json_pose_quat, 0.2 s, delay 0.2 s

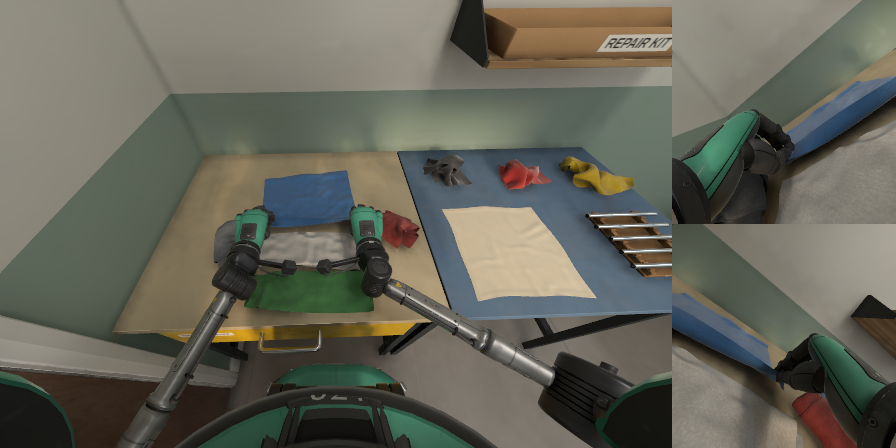R 518 -53 815, 67 4 -74, 74 2 67, 0, tips 15 46 125, 22 53 126, 4 51 125, -13 47 122, -27 49 109. L 512 186 813, 67 1 -75, -75 -2 -67, 0, tips 14 -47 121, 23 -53 125, 4 -56 126, -13 -50 122, -28 -52 109. Base. Head 0 46. Camera 127 0 1302, 61 0 -79, 0 -100 0
{"right": {"position": [0.518, -0.053, 0.815], "rotation": [0.244, 0.647, 0.673, 0.262], "gripper": 0.000, "thumb": [0.015, 0.046, 0.125], "index": [0.022, 0.053, 0.126], "middle": [0.004, 0.051, 0.125], "ring": [-0.013, 0.047, 0.122], "little": [-0.027, 0.049, 0.109]}, "left": {"position": [0.512, 0.186, 0.813], "rotation": [0.254, -0.670, 0.652, -0.250], "gripper": 0.000, "thumb": [0.014, -0.047, 0.121], "index": [0.023, -0.053, 0.125], "middle": [0.004, -0.056, 0.126], "ring": [-0.013, -0.050, 0.122], "little": [-0.028, -0.052, 0.109]}, "base": [0.000, 0.000, 0.000], "head": [0.000, 0.803]}

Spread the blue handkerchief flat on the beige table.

{"right": {"position": [0.513, -0.054, 0.820], "rotation": [0.245, 0.647, 0.673, 0.262], "gripper": 0.005, "thumb": [0.015, 0.034, 0.124], "index": [0.021, 0.058, 0.125], "middle": [0.004, 0.058, 0.125], "ring": [-0.013, 0.057, 0.122], "little": [-0.027, 0.059, 0.109]}, "left": {"position": [0.505, 0.187, 0.817], "rotation": [0.253, -0.670, 0.652, -0.249], "gripper": 0.015, "thumb": [0.015, -0.030, 0.125], "index": [0.021, -0.062, 0.125], "middle": [0.004, -0.062, 0.125], "ring": [-0.013, -0.062, 0.122], "little": [-0.027, -0.064, 0.109]}}
